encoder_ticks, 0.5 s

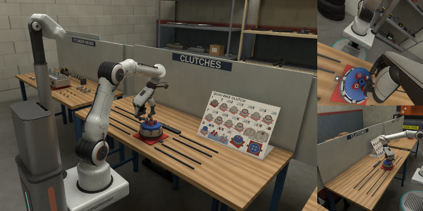R joints -17 19 87 -29 120 167, 509 163 122, 18 -4 -98, -96 19 -19, 8, tips 24 46 154, 25 88 157, 9 62 105, -14 57 94, -31 55 85. Torso joints 389. Base. Camera -380 -932 755, 62 69 -36, 75 -66 2
1849,2269,3034,1720,3415,3945,8,24,46,154,25,88,157,9,62,105,-14,57,94,-31,55,85,389,0,0,2048

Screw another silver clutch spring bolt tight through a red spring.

1766,2242,3066,1489,3444,3446,7,24,46,154,25,87,156,9,62,105,-14,57,94,-30,55,85,389,0,0,2048
